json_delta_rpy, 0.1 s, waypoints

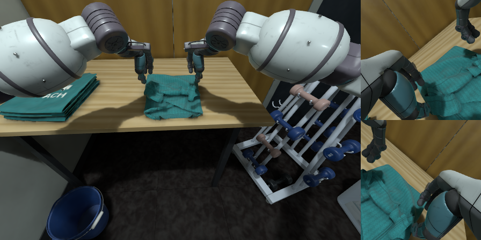R 834 -96 144, 19 0 -98, 96 20 19, 42, tips 21 26 153, 30 89 155, 6 89 154. L 834 109 144, 19 -1 -98, -96 21 -19, 42, tips 21 -27 153, 30 -89 154, 6 -89 155. Base. Head -3 44. Camera 260 -4 431, 72 -4 -70, -5 -100 0

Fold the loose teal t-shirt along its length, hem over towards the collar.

{"right": {"position": {"x": 5.2, "y": 0.2, "z": 1.9}, "rotation": {"roll": 0.0, "pitch": 1.0, "yaw": 0.0}, "thumb": {"thumb_x": 0.1, "thumb_y": 0.2, "thumb_z": 0.3}, "index": {"index_x": 0.0, "index_y": -0.1, "index_z": -0.1}}, "left": {"position": {"x": 4.9, "y": -0.9, "z": 2.8}, "rotation": {"roll": 0.0, "pitch": 1.0, "yaw": 0.0}, "thumb": {"thumb_x": 0.1, "thumb_y": 0.0, "thumb_z": 0.0}, "index": {"index_x": 0.0, "index_y": -0.1, "index_z": 0.0}, "middle": {"middle_x": 0.0, "middle_y": -0.1, "middle_z": 0.0}}, "base": {"forward": -0.1, "left": 0.0, "turn_left": 0.0}}
